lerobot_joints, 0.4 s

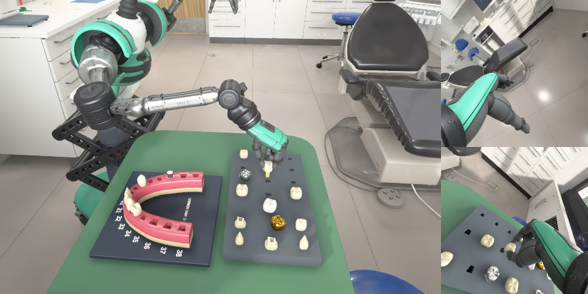R joints 77 73 -48 80 76 -63 4, 630 -495 85, 0 -1 -100, 100 -2 0, 7, tips 15 30 124, 16 60 125, 6 44 66, -10 41 58, -21 41 52. L joints 9 76 60 118 87 -105 16, 408 435 278, 0 0 -100, -100 0 0, 96, tips 15 12 123, 21 -106 124, 4 -106 125, -13 -107 122, -28 -104 102. Torso joints 113. Base. Camera 584 -1186 584, -10 83 -55, 99 11 -1
{"right_j1.pos": 77.0, "right_j2.pos": 72.7, "right_j3.pos": -48.1, "right_j4.pos": 79.8, "right_j5.pos": 75.8, "right_j6.pos": -63.5, "right_j7.pos": 4.4, "right_grip.pos": 7, "right_thumb_x.pos": 15.4, "right_thumb_y.pos": 30.2, "right_thumb_z.pos": 124.1, "right_index_x.pos": 15.6, "right_index_y.pos": 60.4, "right_index_z.pos": 124.9, "right_middle_x.pos": 6.5, "right_middle_y.pos": 43.7, "right_middle_z.pos": 66.0, "right_ring_x.pos": -9.6, "right_ring_y.pos": 41.1, "right_ring_z.pos": 57.7, "right_little_x.pos": -21.4, "right_little_y.pos": 40.6, "right_little_z.pos": 52.4, "left_j1.pos": 8.5, "left_j2.pos": 75.6, "left_j3.pos": 59.7, "left_j4.pos": 118.3, "left_j5.pos": 86.9, "left_j6.pos": -105.1, "left_j7.pos": 16.4, "left_grip.pos": 100, "left_thumb_x.pos": 15.0, "left_thumb_y.pos": 12.0, "left_thumb_z.pos": 123.1, "left_index_x.pos": 21.1, "left_index_y.pos": -105.7, "left_index_z.pos": 124.2, "left_middle_x.pos": 4.0, "left_middle_y.pos": -106.2, "left_middle_z.pos": 125.3, "left_ring_x.pos": -12.5, "left_ring_y.pos": -106.9, "left_ring_z.pos": 121.5, "left_little_x.pos": -28.1, "left_little_y.pos": -104.4, "left_little_z.pos": 102.2, "t1.pos": 113.5, "forward.pos": 0.0, "left.pos": 0.0, "turn_left.pos": 0.0}

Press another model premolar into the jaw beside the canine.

{"right_j1.pos": 75.8, "right_j2.pos": 88.5, "right_j3.pos": -45.6, "right_j4.pos": 97.2, "right_j5.pos": 74.3, "right_j6.pos": -69.0, "right_j7.pos": 26.9, "right_grip.pos": 0, "right_thumb_x.pos": 16.9, "right_thumb_y.pos": 48.8, "right_thumb_z.pos": 118.0, "right_index_x.pos": 18.5, "right_index_y.pos": 42.9, "right_index_z.pos": 118.3, "right_middle_x.pos": 6.5, "right_middle_y.pos": 43.7, "right_middle_z.pos": 63.6, "right_ring_x.pos": -10.1, "right_ring_y.pos": 41.9, "right_ring_z.pos": 56.6, "right_little_x.pos": -21.4, "right_little_y.pos": 41.5, "right_little_z.pos": 51.0, "left_j1.pos": 8.5, "left_j2.pos": 75.6, "left_j3.pos": 59.6, "left_j4.pos": 118.3, "left_j5.pos": 86.9, "left_j6.pos": -105.1, "left_j7.pos": 16.4, "left_grip.pos": 100, "left_thumb_x.pos": 15.0, "left_thumb_y.pos": 12.0, "left_thumb_z.pos": 123.1, "left_index_x.pos": 21.1, "left_index_y.pos": -105.7, "left_index_z.pos": 124.2, "left_middle_x.pos": 4.0, "left_middle_y.pos": -106.2, "left_middle_z.pos": 125.3, "left_ring_x.pos": -12.5, "left_ring_y.pos": -106.9, "left_ring_z.pos": 121.5, "left_little_x.pos": -28.1, "left_little_y.pos": -104.4, "left_little_z.pos": 102.2, "t1.pos": 113.5, "forward.pos": 0.0, "left.pos": 0.0, "turn_left.pos": 0.0}
